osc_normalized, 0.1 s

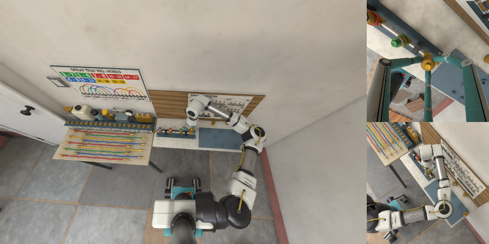R 532 -59 89, 0 1 -100, 8 -100 -1, 26, tips 0 -19 198, 17 10 199, -17 10 199. Base. Camera 124 -5 981, 47 1 -88, 1 -100 0

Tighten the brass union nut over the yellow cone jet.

[-0.004, -0.001, 0.000, 0.001, 0.001, -0.303, 0.88, 0.000, 0.000, 0.000, 0.000, 0.000, 0.000, 0.000, 0.000, 0.000, 0.000, 0.000, 0.000]
